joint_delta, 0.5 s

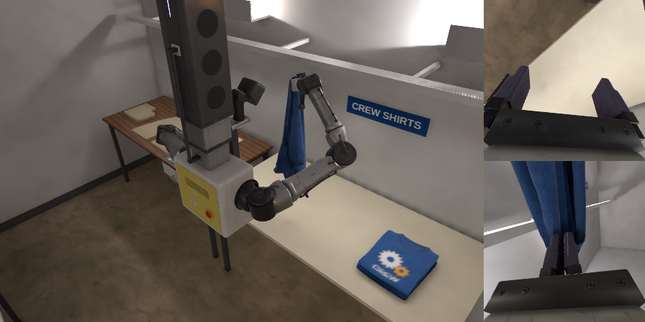R joints 101 19 -51 89 84 -64 15, 554 31 897, 47 81 -34, -86 51 0, 5. L joints 61 78 -83 125 73 -76 -2, 369 381 340, 1 0 -100, 77 64 0, 94. Torso joints 588. Base. Camera -673 -966 1529, 54 63 -55, 73 -68 -7

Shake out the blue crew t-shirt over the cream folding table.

R500500500501499501501495 B500500500
